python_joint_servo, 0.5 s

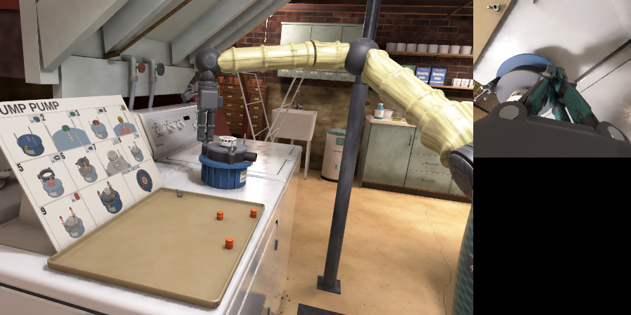R joints 147 57 28 89 117 82 -5, 733 -563 148, 0 0 -100, 33 -94 0, 3. Torso joints 562. Camera 539 472 342, 8 -97 -24, -99 -10 7
arm.servo_j([2.560, 0.994, 0.496, 1.551, 2.050, 1.429, -0.093])
arm.gripper.move(0.003)
torso.move(0.562)

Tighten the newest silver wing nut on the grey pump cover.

arm.servo_j([2.586, 0.973, 0.446, 1.553, 2.079, 1.405, 0.275])
arm.gripper.move(0.000)
